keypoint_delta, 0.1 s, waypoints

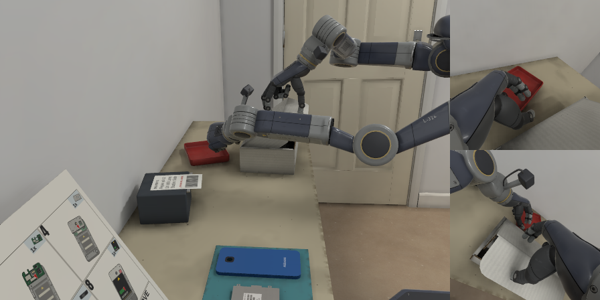R 155 330 1118, 1 100 -1, -99 1 15, 70, tips 16 5 125, 24 89 125, 7 89 125, -10 40 66, -21 39 59. L -2 428 1153, 30 64 71, 92 0 -40, 26, tips 15 -26 124, 24 -67 125, 6 -67 125, -10 -40 66, -22 -39 59. Base. Camera 1343, -1 37 93, 100 4 0

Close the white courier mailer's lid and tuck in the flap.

R503505499479502503508497502t499504500i500500500r500500499l499500500 L512504501496500502504500498t500501500i500500501m500501500r500500500l501500499 B500500500
